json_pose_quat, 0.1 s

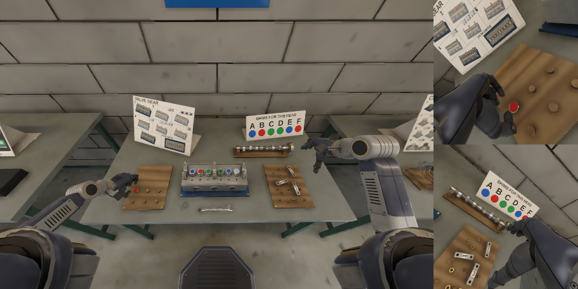R 467 -390 248, 0 0 -100, 100 0 0, 96, tips 15 -12 123, 21 106 124, 4 106 125, -13 107 122, -28 104 102. L 424 423 46, 0 0 -100, -97 24 0, 20, tips 17 -23 106, 17 -71 108, 7 -43 74, -10 -40 66, -22 -39 60. Base. Head 0 49. Camera 111 0 742, 66 0 -75, 0 -100 0
{"right": {"position": [0.467, -0.390, 0.248], "rotation": [0.001, 0.707, 0.707, 0.001], "gripper": 0.096, "thumb": [0.015, -0.012, 0.123], "index": [0.021, 0.106, 0.124], "middle": [0.004, 0.106, 0.125], "ring": [-0.013, 0.107, 0.122], "little": [-0.028, 0.104, 0.102]}, "left": {"position": [0.424, 0.423, 0.046], "rotation": [0.001, -0.616, 0.788, -0.002], "gripper": 0.020, "thumb": [0.017, -0.023, 0.106], "index": [0.017, -0.071, 0.108], "middle": [0.007, -0.043, 0.074], "ring": [-0.010, -0.040, 0.066], "little": [-0.022, -0.039, 0.060]}, "base": [0.000, 0.000, 0.000], "head": [0.001, 0.851]}

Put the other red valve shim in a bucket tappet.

{"right": {"position": [0.467, -0.389, 0.248]}, "left": {"position": [0.425, 0.424, 0.038], "rotation": [0.003, -0.613, 0.790, 0.001], "thumb": [0.017, -0.022, 0.107], "little": [-0.021, -0.040, 0.059]}}
